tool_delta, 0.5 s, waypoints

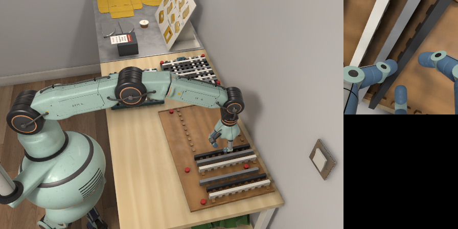R 207 1016 802, 0 100 0, -26 0 97, 38, tips 0 -14 147, 29 16 147, -29 17 147. Base. Camera 1073, 0 72 69, 100 0 0

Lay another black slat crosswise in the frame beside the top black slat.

R501501521500500500499t500500500i500500500m500500500 B500500500
